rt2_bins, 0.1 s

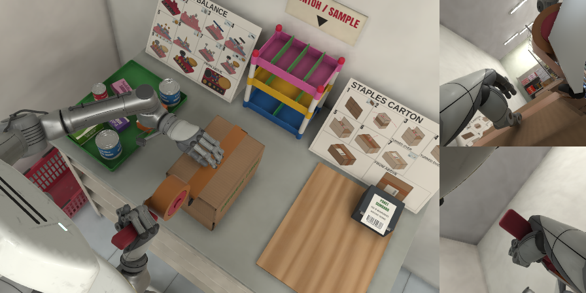R 281 84 1198, 43 74 51, 37 -67 65, 0, tips 22 62 112, 21 39 76, 6 37 75, -10 33 71. L 542 7 1047, -6 -78 -62, 5 62 -79, 44, tips 14 -24 134, 25 -83 135, 6 -84 135, -11 -84 131. Base. Camera 79 -226 2024, 46 21 -86, 50 -86 6

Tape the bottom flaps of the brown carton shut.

0 128 127 125 128 126 129 255 128 128 128 128 128 128 128 128 128 128 128 128 128 128 128 128 128 128 106 128 128 128 128 128 128 128 128 128 128 128 128 128 128 128
